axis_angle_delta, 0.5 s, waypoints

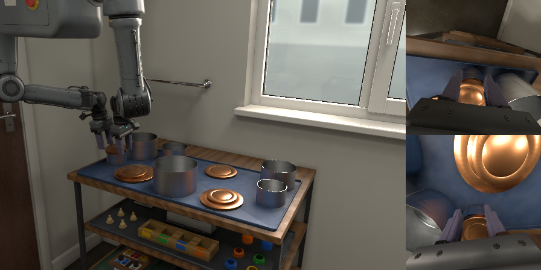R 340 26 82, 13 3 -99, -99 0 -13, 45. L 339 135 83, 13 -7 -99, 99 2 13, 45. Base. Camera -709 -906 576, 85 44 -29, 47 -88 3

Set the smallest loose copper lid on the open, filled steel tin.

right position: 0.3 0.7 -0.3; rotation: 0.82 -0.13 0.55 1.3; gripper: 4.4
left position: 0.5 -0.5 -0.4; rotation: -0.87 -0.06 -0.49 0.9; gripper: 4.4
base: 0.0 0.0 0.0
